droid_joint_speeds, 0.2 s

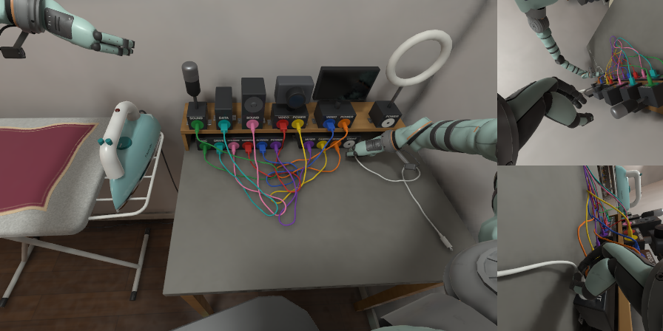R joints 54 77 -97 55 -8 52 16, 484 -539 17, 42 -13 -90, 30 95 0, 0, tips 15 30 90, 16 44 92, 5 38 53. L joints 84 32 -32 46 148 -100 -101, 637 46 381, 53 -66 -53, 78 63 0, 20, tips 13 -23 105, 18 -55 105, 4 -56 105. Torso joints 266. Base. Head -19 46. Camera 121 -28 607, 57 -22 -79, -32 -95 3

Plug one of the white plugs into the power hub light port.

[-0.01, -0.04, 0.03, -0.06, 0.01, 0.02, -0.03, 0.99, 0.000, 0.000, 0.000, 0.000, 0.000, 0.000, 0.000, 0.000, 0.000, 0.00, 0.00, 0.00, -0.01, 0.00, 0.00, 0.00, 0.75, 0.000, 0.000, 0.000, 0.000, 0.000, 0.000, 0.000, 0.000, 0.000, 0.000, 0.000, 0.000, 0.00, 0.00, 0.00]
